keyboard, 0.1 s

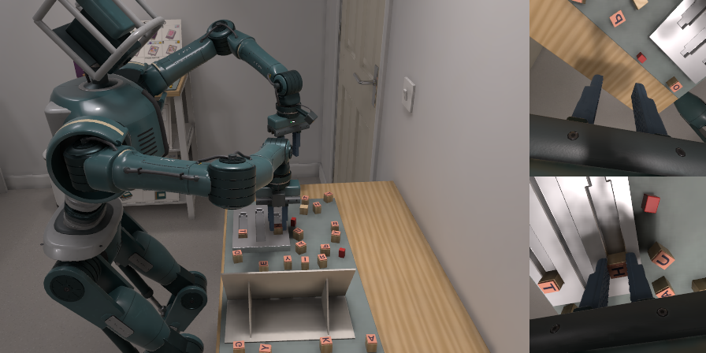R 15 704 1027, -1 100 -6, 100 1 4, 21. L 53 596 1230, 1 100 0, -87 1 -50, 36. Base. Camera 751, -1 48 88, 100 3 0

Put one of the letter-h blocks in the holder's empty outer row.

R> d1 f2 s1 x21
